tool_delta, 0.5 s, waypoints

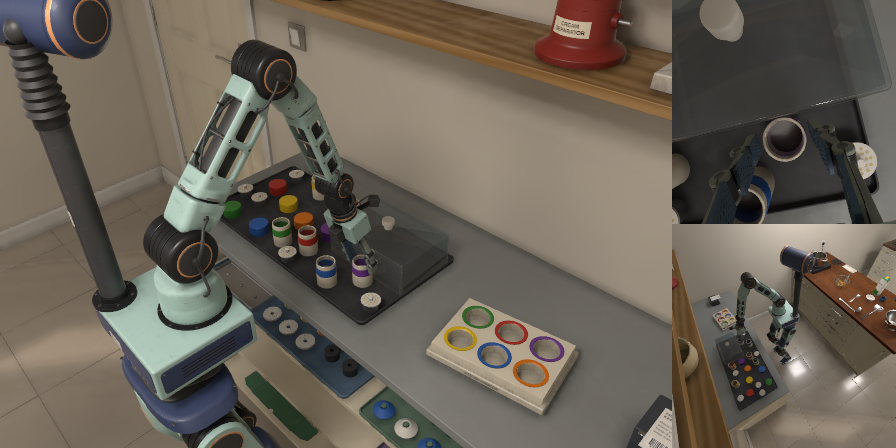R 19 985 1190, 20 96 19, 69 0 -73, 64. Base. Camera 1865, -3 59 81, 100 5 0

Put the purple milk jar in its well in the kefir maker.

R494500517500500500479 B500500500
